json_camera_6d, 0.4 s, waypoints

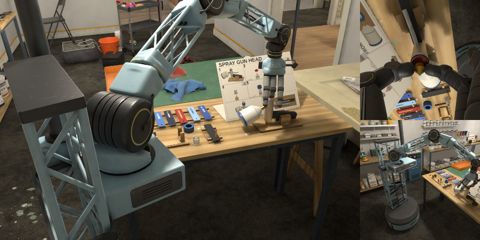R 414 -121 1507, 3 87 49, -14 49 -86, 16, tips 0 -22 158, 30 95 176, 0 18 160, -30 95 175. Base. Camera 1628, -4 -87 -49
{"arm": {"position": [0.414, -0.121, 1.507], "rotation": [0.990, 0.040, -0.137, -0.139, 0.487, -0.862], "gripper": 0.016, "thumb": [0.000, -0.022, 0.158], "index": [0.030, 0.095, 0.176], "middle": [0.000, 0.018, 0.160], "ring": [-0.030, 0.095, 0.175]}, "base": [0.000, 0.000, 0.000]}

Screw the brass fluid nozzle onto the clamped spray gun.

{"arm": {"position": [0.415, -0.122, 1.507], "rotation": [0.817, -0.306, 0.488, 0.575, 0.382, -0.724], "gripper": 0.025, "thumb": [0.000, -0.025, 0.158], "index": [0.030, 0.097, 0.175], "middle": [0.000, 0.022, 0.160], "ring": [-0.030, 0.097, 0.174]}, "base": [0.000, 0.000, 0.000]}
